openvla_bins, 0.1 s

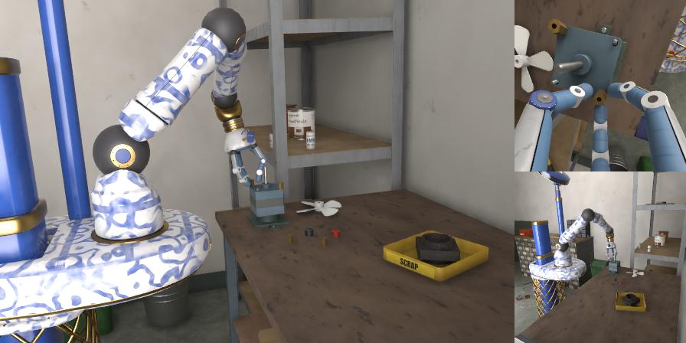R -17 24 1308, 31 95 5, -95 30 11, 22, tips 0 -19 147, 17 10 147, -16 10 147. Base. Camera 420, -5 -98 -21

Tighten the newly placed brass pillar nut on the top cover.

128 128 128 114 85 126 41 128 128 128 128 128 128 128 128 128 128 128 128
